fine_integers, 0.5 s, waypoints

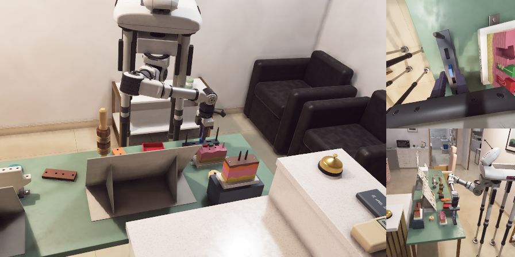R 505 240 60, 0 0 -100, 97 26 0, 22. Base. Camera 1952 -63 1061, -82 14 -55, 9 99 12
50483,24023,5951,19094,24946,-4,2205,0,0,0

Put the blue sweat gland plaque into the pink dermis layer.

50491,24017,5000,19079,24947,25,5,-7,2,0
